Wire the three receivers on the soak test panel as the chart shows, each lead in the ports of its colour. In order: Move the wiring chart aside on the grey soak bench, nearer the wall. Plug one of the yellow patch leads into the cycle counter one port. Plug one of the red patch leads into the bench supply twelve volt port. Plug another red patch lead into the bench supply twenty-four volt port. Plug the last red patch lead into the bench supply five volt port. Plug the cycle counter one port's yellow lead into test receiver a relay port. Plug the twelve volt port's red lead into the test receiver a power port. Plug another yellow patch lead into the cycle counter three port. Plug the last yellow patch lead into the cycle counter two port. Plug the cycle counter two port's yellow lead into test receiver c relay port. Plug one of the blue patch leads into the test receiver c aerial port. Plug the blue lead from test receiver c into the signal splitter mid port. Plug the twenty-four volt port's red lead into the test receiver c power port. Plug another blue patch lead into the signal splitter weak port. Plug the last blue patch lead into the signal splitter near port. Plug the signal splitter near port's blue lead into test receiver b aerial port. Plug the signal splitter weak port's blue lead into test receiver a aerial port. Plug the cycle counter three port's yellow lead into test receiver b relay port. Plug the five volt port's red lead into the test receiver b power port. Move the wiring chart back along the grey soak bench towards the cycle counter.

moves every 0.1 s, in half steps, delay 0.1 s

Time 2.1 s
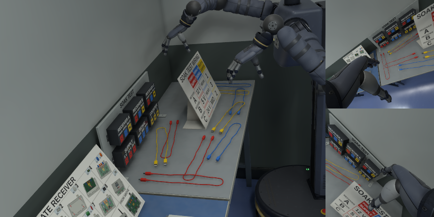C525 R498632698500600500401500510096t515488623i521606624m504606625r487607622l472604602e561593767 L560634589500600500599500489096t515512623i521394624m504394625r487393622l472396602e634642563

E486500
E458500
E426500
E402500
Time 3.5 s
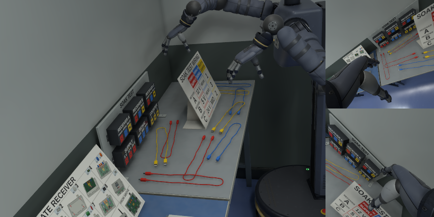C525 R498632698500600500401500510096t515488623i521606624m504606625r487607622l472604602e561593767 L560634589500600500599500489096t515512623i521394624m504394625r487393622l472396602e634642563

R517520548499506496500t500512501i500488501m500488500r500488500l500491505
R527530575499514490500t500512501i500487501m500488500r500488500
R533536592498520486500t500513500i500489500m500488500r500488500l501491504
R534540598496522484500t500512500i500489500m500488500r500488500l501490503
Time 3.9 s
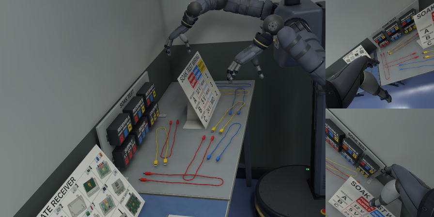C525 R501636707503600499401503515081t515499624i521594626m504596625r488596622l472597606e563594775 L560634589500600500599500489096t515512623i521394624m504394625r487393622l472396602e634642563

R533544594496522484500t500512500i500489500m500488500r500488500l501490502
R529546577498516486500t500512500i500489500m500488500r500488500l500488501
R522546557499510490500t500504500i500499500m500499500r500495500l500495500
R513544533t501517498i500493499m500496499r500496500l500495500
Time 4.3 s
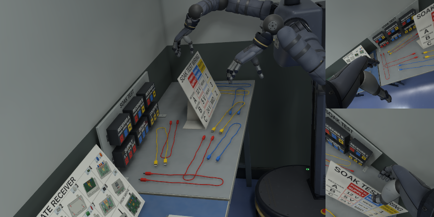C525 R509645726513599495406514530053t515513624i521581626m504581625r488581622l473584609e568599791 L560634590500600500599500489096t515512623i521394624m504394625r487393622l472396602e634642563

R504538512t500502500i500497500m500497500r500498500l500498500
R500524500t501512498i500490499m500493499
Rt499494500i500500501m500498500
Ri500501500
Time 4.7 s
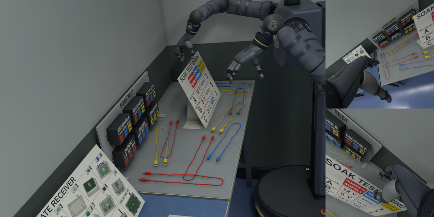C525 R510653731515599495406516531039t516522624i521575625m504577625r488577622l473579609e569603795 L560634589500600500599500489096t515512623i521394624m504394625r487393622l472396602e634642563

Rt499493501
R500500500t500501501i500497500m500497501r500496500l500497500
R500510500t501505500i500496500m500499500l500496500
R500522500t500503500i500497500m500498500l500498500
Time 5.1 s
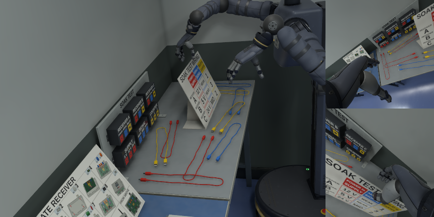C525 R510653730515599495406516531042t515518624i521575625m504576625r488576622l473579609e569603795 L560634589500600500599500489096t515512623i521394624m504394625r487393622l472396602e634642563

R504534499t500507499i500496499m500498499l500498500
R508544499t501513497i500493498m500495499
R510546499t500501500i500499500m500499500
R510544497t500495501i500503501m500500501
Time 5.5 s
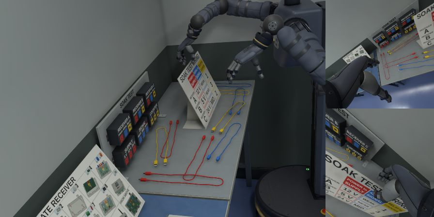C525 R511659730515599495406516531033t515524624i521570625m504573625r488573622l473576609e568606795 L560634589500600500599500489096t515512623i521394624m504394625r487393622l472396602e634642563

R508534497t499492502i500505501
R506522497
R502510500
hold
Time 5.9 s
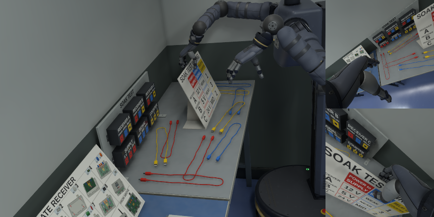C525 R513667730515599495406516531035t515522624i521572625m504572625r488573622l473575609e568609795 L560634589500600500599500489096t515512623i521394624m504394625r487393622l472396602e634642563

R500500502
Rt500505500i500496500m500495500r500495500l500496500
Rt500506500i500495500
Rt500506500m500495500r500495500l500495500
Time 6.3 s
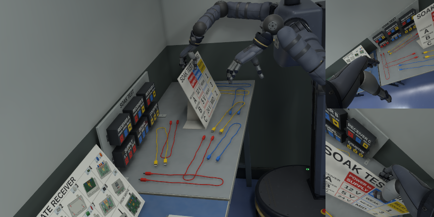C525 R513668730515599495406516531031t515524625i521570625m504570626r488571622l473573609e568610796 L560634589500600500599500489096t515512623i521394624m504394625r487393622l472396602e634642563

Rt500505500i500495500m500494500r500495500l500495500
Rt500505500i500495500m500495500r500495500l500495500
Rt500504500i500495500m500494500r500494500l500495500
Rt500505500i500495500m500494500r500494500l500495500
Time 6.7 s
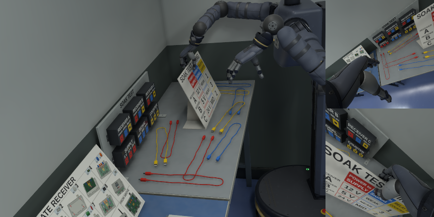C525 R513668730515599495406516531019t515530625i521565625m504564626r488565622l472567609e568610796 L560634589500600500599500489096t515512623i521394624m504394625r487393622l472396602e634642563

Rt500505500i500495500m500494500r500494500l500495500
Rt500505500i500495500m500494500r500494500l500494500
Rt500505500i500495500m500494500r500494500l500494500
Rt500505500i500495500m500494500r500494500l500494500
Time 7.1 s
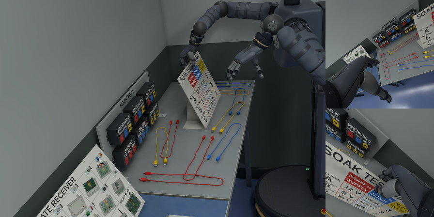C525 R513668730515599495406516531006t515536625i521558625m504556626r488557622l472560609e568610796 L560634589500600500599500489096t515512623i521394624m504394625r487393622l472396602e634642563

Rt500501500i500495500r500495500l500494500
R500500500t500500499i500494500m500499499r500499499
Rt501512496i500496498m500497498r500497499l501499499
Rt502522492i499493496m500495497l501498499
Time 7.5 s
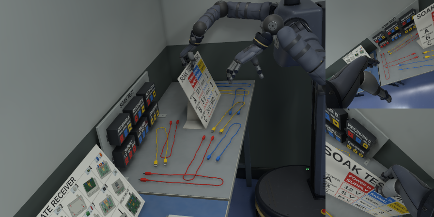C525 R512668730515599495406516531001t515536625i521552626m504552626r487553622l472554610e568610796 L560634589500600500599500489096t515512623i521394624m504394625r487393622l472396602e634642563

Rt503528489i499491495m500493497r500497499
Ri499490495r501496498l501499500
R504498499t503525489r501495498l501498499
R527492490m501492496
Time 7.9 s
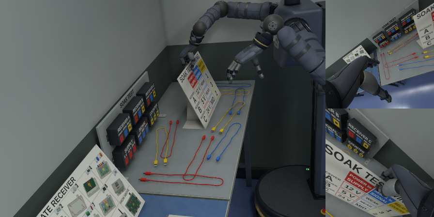C525 R513668730515599495406516531000t515540624i521553625m503552626r487553622l472555610e568610796 L560634589500600500599500489096t515512623i521394624m504394625r487393622l472396602e634642563

R554484482t503524490
R579478473i499488495
R587474470
R558466480
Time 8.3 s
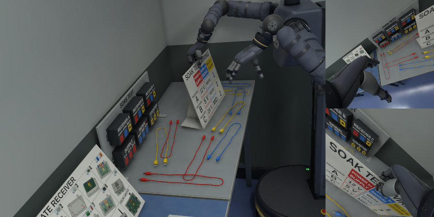C525 R525665725515599495406516531000t515540624i520553625m503552626r487551622l472553609e569608797 L560634589500600500599500489096t515512623i521394624m504394625r487393622l472396602e634642563

R520456497
R490442518
R477436538500498498500t501522490m501494497
R466450559500496500500
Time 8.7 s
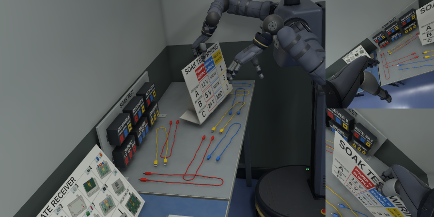C525 R529655726515599495406516531000t516541624i519554625m503551625r488549621l473553609e570603797 L560634589500600500599500489096t515512623i521394624m504394625r487393622l472396602e634642563

R458470577500494500500
R451486584500494500500
R449494586500494500500
R451498584500494500500
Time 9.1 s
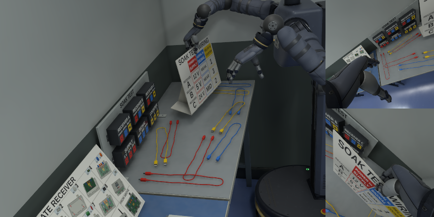C525 R519649742515599495405516527000t516541624i519554625m503551625r488549621l473553609e577602806 L560634590500600500599500489096t515512623i521394624m504394625r487393622l472396602e634642563

R451496584500494500500t500522490
R451494584500494500500
R453496583500494502500
R453498583500494502500
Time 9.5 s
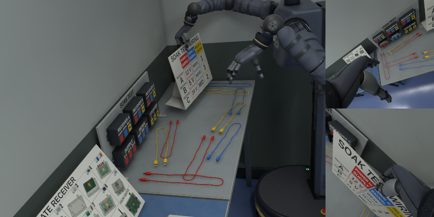C525 R509649760516599496404517523000t516541624i519554625m503551625r488549621l473553609e582605813 L560634589500600500599500489096t515512623i521394624m504394625r487393622l472396602e634642563

R453504581500494500500e512502510
R454518577500494500500
R461532568502494502500
R478544542t499522490r500498499
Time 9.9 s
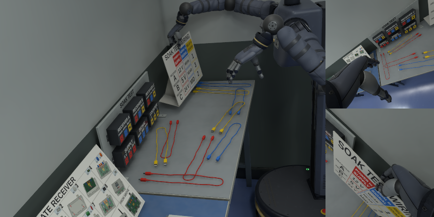C525 R499651777516599497403517518000t516541624i519554625m503551625r488549621l473553609e585607815 L560634590500600500599500489096t515512623i521394624m504394625r487393622l472396602e634642563

R492544515
R500538500
R496530499
R470528504
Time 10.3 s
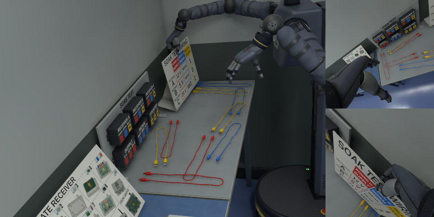C525 R496661781516599497403516517000t515541624i519554625m503551625r488548620l473553609e585611816 L560634590500600500599500489096t515512623i521394624m504394625r487393622l472396602e634642563

R441528510
R427526512
R431522510
R450514507
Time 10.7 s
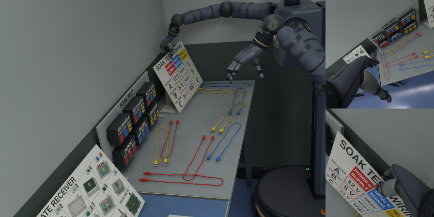C525 R484666783516599497403516517000t515541624i519555625m503551625r487549621l473553609e578614809 L560634590500600500599500489096t515512623i521394624m504394625r487393622l472396602e634642563

R470510502
R486506502t498521490i501486494r501496498
R494504501
hold
